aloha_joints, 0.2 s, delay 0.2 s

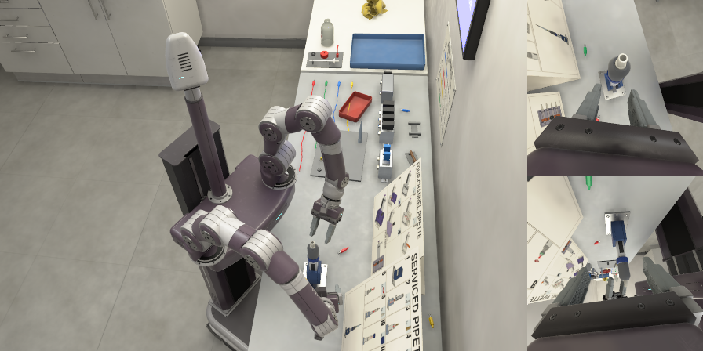R joints 0 42 27 72 -143 -77 29, 418 -55 226, -48 58 -66, -77 -64 -1, 94. L joints 11 4 38 128 71 34 16, 293 116 222, 6 -53 -85, -99 -11 -1, 49. Torso joints 778. Base. Camera 866 -647 1707, -47 44 -76, 76 64 -10
[0.201, 0.073, 0.666, 2.242, 1.248, 0.590, 0.275, 0.52, -0.008, 0.729, 0.476, 1.263, -2.499, -1.348, 0.506, 1.00, 0.778, 0.000, 0.000, 0.000]

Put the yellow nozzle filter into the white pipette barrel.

[0.506, 0.007, 0.801, 2.261, 1.352, 0.557, 0.130, 0.23, -0.009, 0.729, 0.476, 1.262, -2.499, -1.348, 0.507, 1.00, 0.778, 0.000, 0.000, 0.000]
